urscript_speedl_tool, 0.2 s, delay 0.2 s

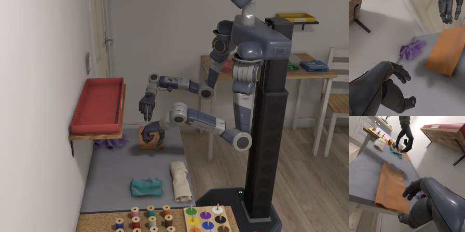R -137 895 1775, -8 93 -37, -20 -38 -90, 35, tips 15 22 124, 24 72 126, 6 72 125, -10 40 66, -21 39 59. L -93 841 1424, -12 99 7, 86 14 -49, 40, tips 15 -20 124, 24 -74 125, 7 -75 125, -10 -40 66, -21 -39 60. Base. Camera 942, 0 44 90, 100 0 0

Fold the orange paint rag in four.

speedl(in_tool([0.009, -0.018, 0.033, -0.25, 0.25, -0.42]), a=5) # right
rq_move(171) # right
set_thumb([0.005, 0.005, 0.000]) # right
set_index([0.000, -0.009, 0.000]) # right
set_middle([0.000, -0.005, 0.000]) # right
set_ring([0.000, 0.000, 0.000]) # right
set_little([0.000, 0.000, 0.000]) # right
speedl(in_tool([0.000, 0.000, 0.000, 0.00, 0.00, 0.00]), a=5) # left
rq_move(150) # left
set_thumb([0.000, 0.000, 0.000]) # left
set_index([0.000, 0.000, 0.000]) # left
set_middle([0.000, 0.000, 0.000]) # left
set_ring([0.000, 0.000, 0.000]) # left
set_little([0.000, 0.000, 0.000]) # left
set_base([0.000, 0.000, 0.00])
